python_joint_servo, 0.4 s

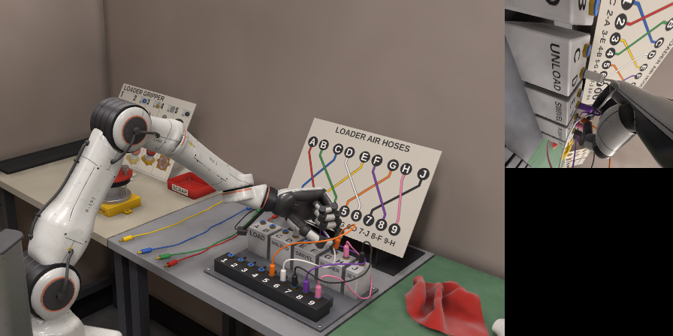R joints 32 29 102 -119 52 41, 533 -548 121, -42 -81 -40, 89 -46 -1, 0, tips 26 52 156, 26 80 158, 10 65 89, -14 61 79, -32 60 72. Torso joints 467. Base. Camera -938 -658 890, 91 21 -36, 23 -97 2
arm.servo_j([0.558, 0.499, 1.787, -2.082, 0.912, 0.707])
arm.gripper.move(0.000)
arm.move_thumb(0.026, 0.052, 0.156)
arm.move_index(0.026, 0.080, 0.158)
arm.move_middle(0.010, 0.065, 0.089)
arm.move_ring(-0.014, 0.061, 0.079)
arm.move_little(-0.032, 0.060, 0.072)
torso.move(0.467)
base.move(0.000, 0.000, 0.000)

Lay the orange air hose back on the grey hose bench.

arm.servo_j([0.551, 0.518, 1.766, -2.040, 0.913, 0.640])
arm.move_thumb(0.031, 0.079, 0.139)
arm.move_index(0.032, 0.054, 0.141)
arm.move_ring(-0.015, 0.062, 0.078)
arm.move_little(-0.031, 0.060, 0.072)
